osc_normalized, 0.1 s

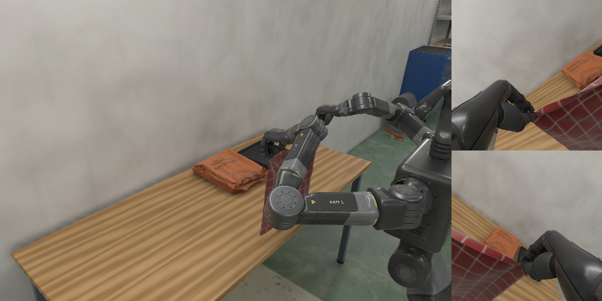R 486 -174 431, 36 -1 -93, 93 -1 36, 0, tips 14 42 124, 21 50 126, 4 48 126, -13 47 121, -28 49 109. L 489 173 430, 35 0 -94, -93 1 -35, 0, tips 15 -37 125, 21 -51 126, 5 -48 125, -13 -47 121, -28 -49 110. Base. Camera -156 1150 992, 60 -68 -43, -75 -67 2

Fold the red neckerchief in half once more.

[0.034, 0.000, -0.051, -0.001, 0.010, 0.003, 1.00, 0.000, 0.000, 0.000, 0.000, 0.000, 0.000, 0.000, 0.000, 0.000, 0.000, 0.000, 0.000, 0.000, 0.000, 0.000, 0.034, -0.004, -0.047, 0.000, 0.000, 0.000, 1.00, 0.000, 0.000, 0.000, 0.000, 0.000, 0.000, 0.000, 0.000, 0.000, 0.000, 0.000, 0.000, 0.000, 0.000, 0.000, 0.000, 0.000, 0.000]
